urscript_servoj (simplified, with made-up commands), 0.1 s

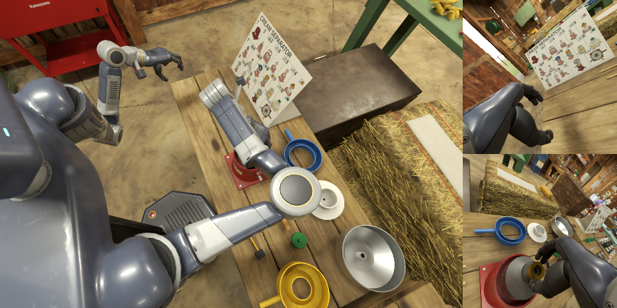R joints 6 97 -93 88 72 -116 136, 476 -55 234, 1 -1 -100, 50 -87 1, 39, tips 14 18 125, 23 72 125, 6 71 125, -10 43 56, -22 41 51. L joints 85 31 -43 119 49 -88 -14, 422 399 217, 26 0 -96, -96 0 -26, 60, tips 15 -9 124, 23 -84 126, 7 -84 125, -10 -40 66, -21 -39 59. Torso joints 537. Base. Camera 229 -263 864, 23 32 -92, 80 -60 -1
right: servoj([0.1118, 1.6984, -1.6241, 1.5293, 1.2504, -2.0181, 2.3656])
right: rq_move(152)
right: set_thumb([0.014, 0.018, 0.125])
right: set_index([0.023, 0.072, 0.125])
right: set_middle([0.006, 0.071, 0.125])
right: set_ring([-0.010, 0.043, 0.056])
right: set_little([-0.022, 0.041, 0.051])
left: servoj([1.4815, 0.5380, -0.7438, 2.0790, 0.8469, -1.5382, -0.2485])
left: rq_move(95)
left: set_thumb([0.015, -0.009, 0.124])
left: set_index([0.023, -0.084, 0.126])
left: set_middle([0.007, -0.084, 0.125])
left: set_ring([-0.010, -0.040, 0.066])
left: set_little([-0.021, -0.039, 0.059])
set_torso([0.537])
set_base([0.000, 0.000, 0.0000])

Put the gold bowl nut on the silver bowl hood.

right: servoj([0.1234, 1.7165, -1.6346, 1.5483, 1.2597, -1.9900, 2.3434])
right: rq_move(151)
right: set_index([0.023, 0.073, 0.125])
right: set_middle([0.006, 0.072, 0.125])
left: servoj([1.4800, 0.5427, -0.7418, 2.0801, 0.8496, -1.5409, -0.2443])
left: rq_move(94)
left: set_index([0.023, -0.085, 0.126])
left: set_middle([0.006, -0.084, 0.125])
set_torso([0.536])
set_base([0.000, 0.000, -0.0001])
